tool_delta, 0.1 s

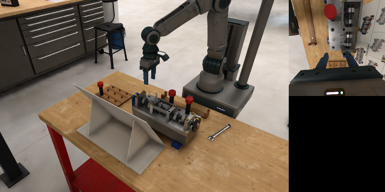R 27 558 928, 0 100 -1, -55 -1 -83, 56. Base. Camera 783, 0 58 81, 100 0 0

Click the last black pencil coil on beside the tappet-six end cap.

R445504506500499496500 B500500500
